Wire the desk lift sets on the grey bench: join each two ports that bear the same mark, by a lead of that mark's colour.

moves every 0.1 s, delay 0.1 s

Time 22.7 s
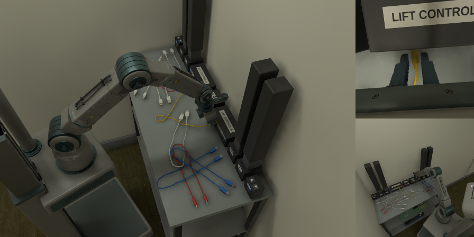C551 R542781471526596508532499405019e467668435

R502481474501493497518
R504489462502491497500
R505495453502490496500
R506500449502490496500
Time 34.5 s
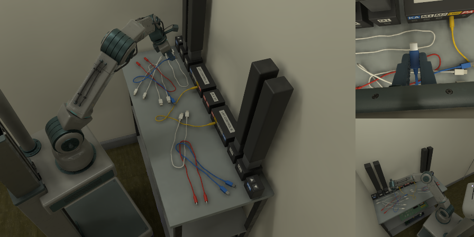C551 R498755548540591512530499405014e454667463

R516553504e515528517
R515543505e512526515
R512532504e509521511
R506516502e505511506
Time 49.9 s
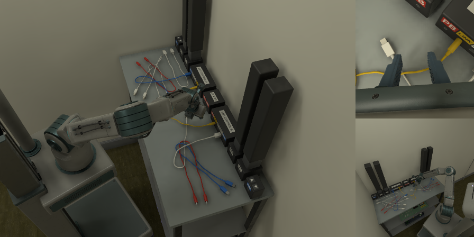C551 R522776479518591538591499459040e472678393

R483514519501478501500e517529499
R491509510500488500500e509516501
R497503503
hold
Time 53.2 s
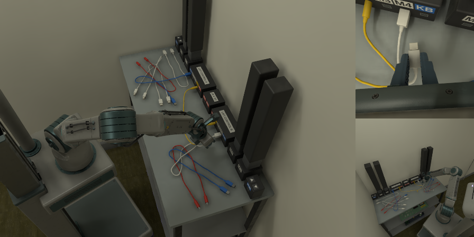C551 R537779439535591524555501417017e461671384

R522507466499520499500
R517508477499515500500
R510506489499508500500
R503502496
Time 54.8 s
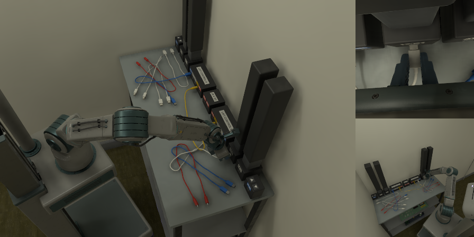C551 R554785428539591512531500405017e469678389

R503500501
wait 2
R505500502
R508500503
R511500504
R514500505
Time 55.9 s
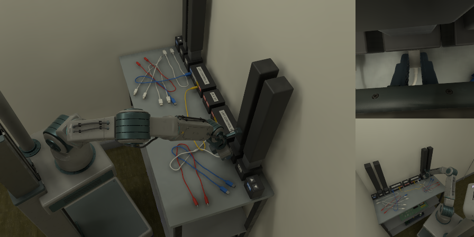C551 R556785429538592512531500405017e471680389

R500500500
R499500500
hold
hold
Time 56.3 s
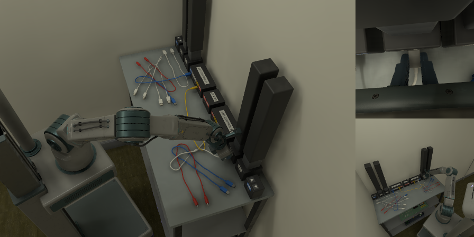C551 R556785429540591512531500405017e470678389

hold
hold
R498499500
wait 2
R498499500500500500510
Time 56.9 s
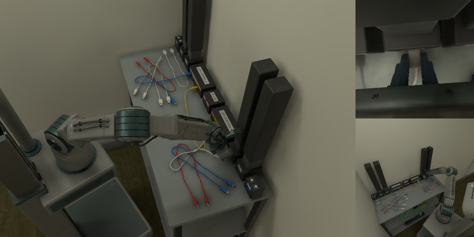C551 R556785429540591513531500405017e470678389

R498499500500500500508
hold
hold
hold
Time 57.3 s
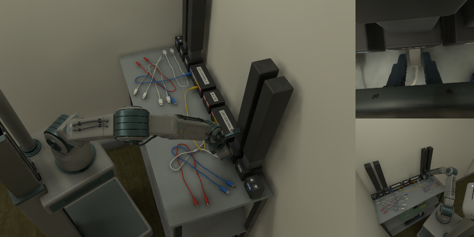C551 R556784429540591513531500405025e470678389

hold
hold
hold
R501500500
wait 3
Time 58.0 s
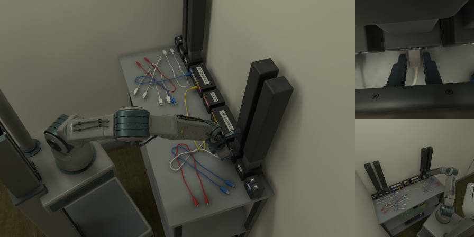C551 R556784429540591513531500405025e470678389

R495490499
R491480495500502500500
R492476484500512500500
R494481471500523500512e484477511
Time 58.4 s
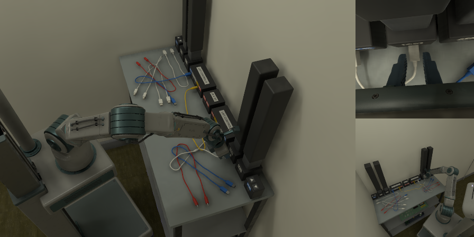C551 R554779427540591511528500404025e467675389

R495490458500532500500e487479516
R493499449500537500500e492484519
R493506446500539500500
R493511448500538500500
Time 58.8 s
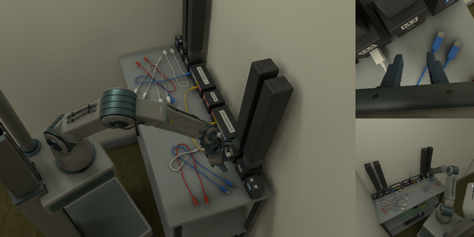C551 R551776408541591491478500402037e462666395

R495515459500531500500
R496516473499523500500
R498511487499513500500
R499504496
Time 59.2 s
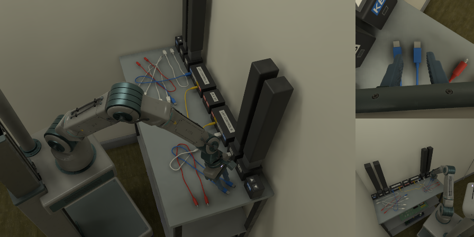C551 R549782392534591475440500420037e465667401

hold
hold
R500500501500500500488
hold
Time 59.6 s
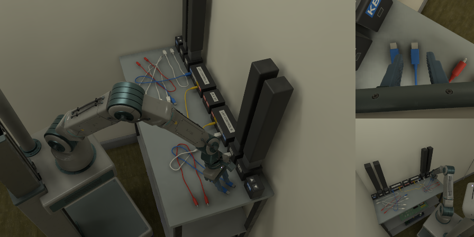C551 R548782391534590474439500421037e466667402

hold
hold
R500501500
R501507499501502501500
R502514498501505502500
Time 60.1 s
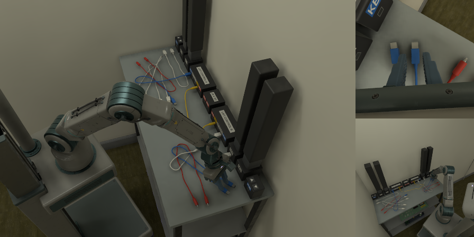C551 R548783392534591474439500421025e466667402

R502516498501504502500
R501512500
R499507500
R500504500
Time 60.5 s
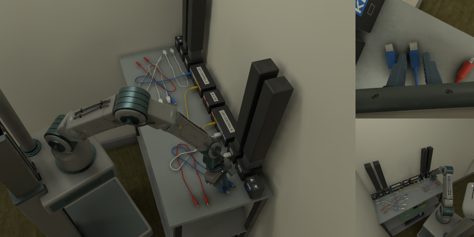C551 R549788391530592474435500424025e469672402

hold
R500501500
R500500500500500500475
hold
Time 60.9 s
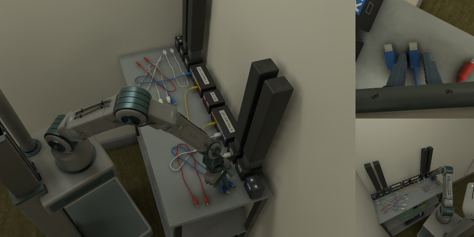C551 R549789391531592474436500424024e470672403

hold
hold
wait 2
R500490500e494495495
R500481500500498500500
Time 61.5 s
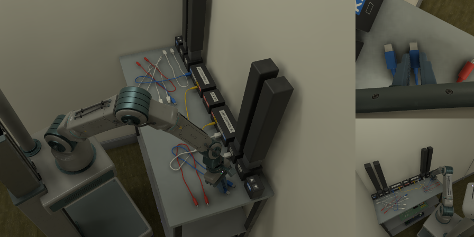C551 R549789391530592474436500424014e470672402

R500481499500490500500
R502487498500481499500
R505489495500475499500
R508491492500471500500
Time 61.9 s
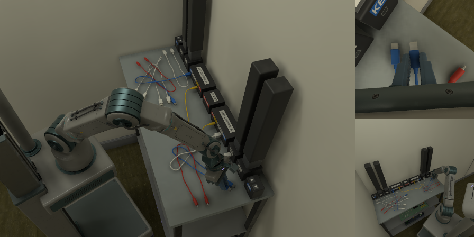C551 R550782390536591480452500412014e465669397

R511494490500469500500
R512498490501469499500e489522447
R513501492501469499500e491530446
R512503492500470499500e494535452
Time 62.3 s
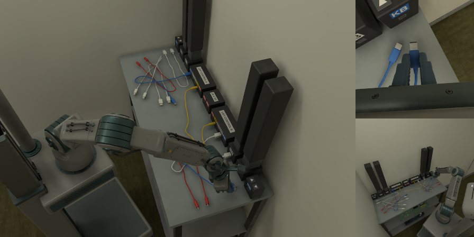C551 R554780386541591498495500400014e460674379

R510504495500475499500
R507505499500481499500
R504503501500489499500
hold
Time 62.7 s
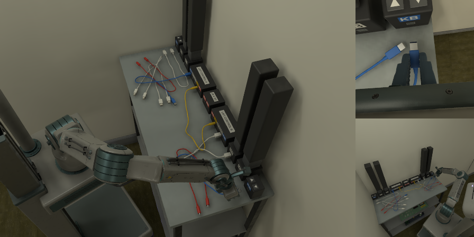C551 R558782385540591512529500404014e458687362

hold
hold
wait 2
R499501501
hold
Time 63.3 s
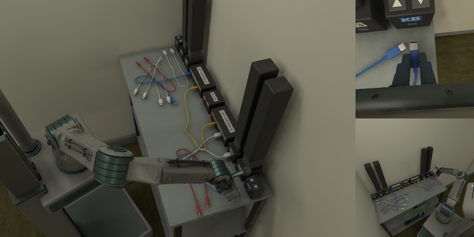C551 R558782385540591513530500405014e458688361

R500500500
hold
hold
R510502503499499500500
R520504506
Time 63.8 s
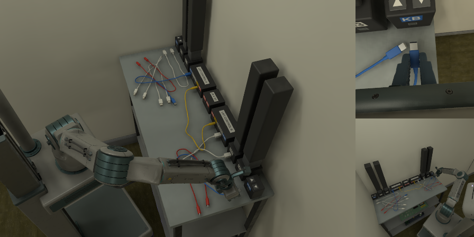C551 R558782385540591513530500405014e458688362

R519505506499499500500
R511505503
R506503502
R505503502
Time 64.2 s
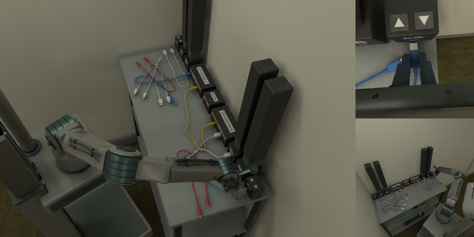C551 R565784387540591512531499405014e464693364

R505502502
R505501502
hold
R502501501
